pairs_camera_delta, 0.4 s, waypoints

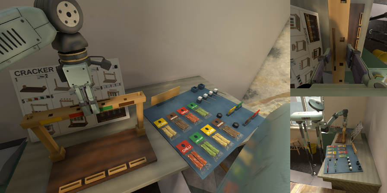R -176 27 402, 1 81 59, 35 55 -76, 41. Base. Head -40 36. Camera 494, 0 -81 -59

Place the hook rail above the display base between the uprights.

position x=+0 y=+1 z=+0 rotation rx=+0.0 ry=+0.0 rz=-0.1 grip=+15 | base forward=+0 left=+0 turn_left=+0.0
